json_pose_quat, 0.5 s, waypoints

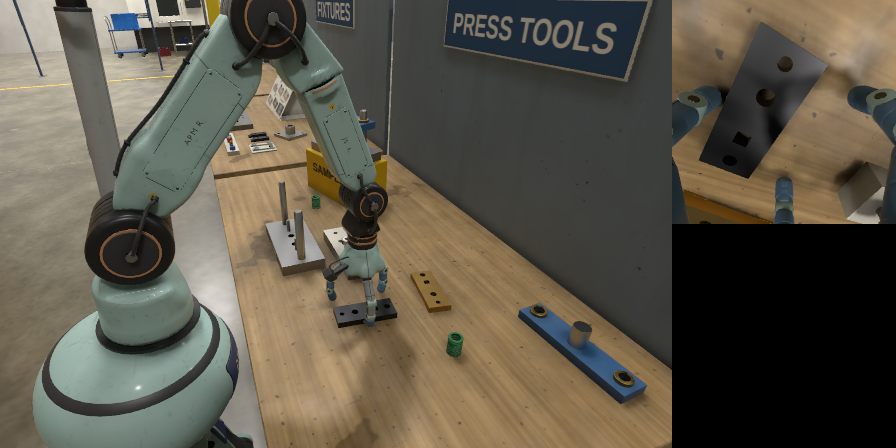R 387 29 18, -1 0 -100, 10 99 0, 112, tips 0 -64 147, 56 32 146, -56 32 146. Base. Camera 124 -617 608, 27 83 -50, 95 -32 -2
{"arm": {"position": [0.387, 0.029, 0.018], "rotation": [0.003, -0.051, -0.999, 0.000], "gripper": 0.112, "thumb": [0.000, -0.064, 0.147], "index": [0.056, 0.032, 0.146], "middle": [-0.056, 0.032, 0.146]}, "base": [0.000, 0.000, 0.000]}

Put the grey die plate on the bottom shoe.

{"arm": {"gripper": 0.097, "thumb": [0.000, -0.059, 0.147], "index": [0.047, 0.027, 0.146], "middle": [-0.047, 0.027, 0.146]}}
